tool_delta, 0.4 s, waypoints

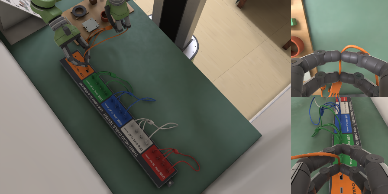R -172 878 471, 55 51 -66, -77 1 -64, 0, tips 18 -1 145, 18 7 147, -18 6 146, -18 -6 145. L -56 892 653, 0 100 0, 55 0 -84, 0, tips 18 8 132, 18 -5 132, -18 -7 132, -18 7 131. Base. Camera 980, 6 93 36, 100 -6 0

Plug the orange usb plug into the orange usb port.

R499501500500500500500t500540463i500445438m500448443r500550448 L499500501500500500500t500492495i500512492m500512493r500489493 B500500500
